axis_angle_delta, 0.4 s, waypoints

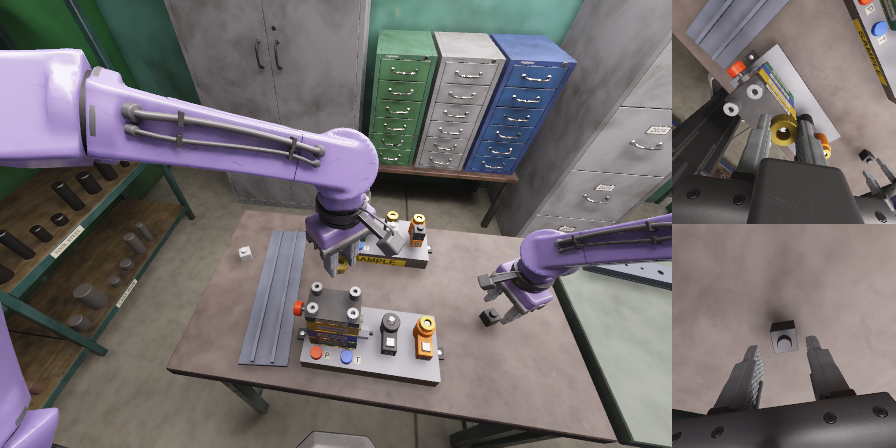R 443 -342 68, 0 0 -100, 92 38 0, 46. L 406 21 262, 0 1 -100, 64 -77 0, 29. Base. Camera 129 6 670, 67 5 -74, 8 -100 0

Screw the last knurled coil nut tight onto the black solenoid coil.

right position: 0.1 -0.1 -0.2; rotation: -0.31 -0.72 0.62 0.2
left position: -2.2 -9.2 -6.2; rotation: -0.09 0.01 1.00 4.8; gripper: 0.0
base: 0.0 0.0 0.0
